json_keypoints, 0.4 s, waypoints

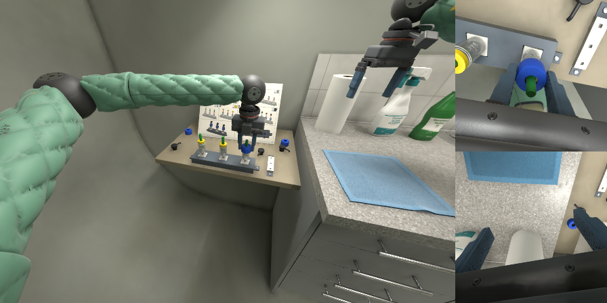R 599 -487 302, 0 0 -100, 0 100 0, 110. L 630 -121 102, 0 0 -100, -35 -94 0, 38. Camera 148 -12 429, 81 -6 -58, -8 -100 0
{"right": {"points": [598.9, -486.9, 421.5, 598.9, -551.6, 301.4, 598.8, -421.6, 301.7]}, "left": {"points": [630.6, -121.6, 221.8, 620.2, -148.4, 101.8, 640.4, -94.1, 101.9]}}

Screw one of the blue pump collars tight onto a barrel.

{"right": {"points": [598.8, -486.3, 422.0, 598.6, -551.5, 302.1, 598.6, -421.5, 301.9]}, "left": {"points": [630.4, -122.0, 221.7, 605.1, -130.3, 101.7, 655.2, -112.7, 101.7]}}
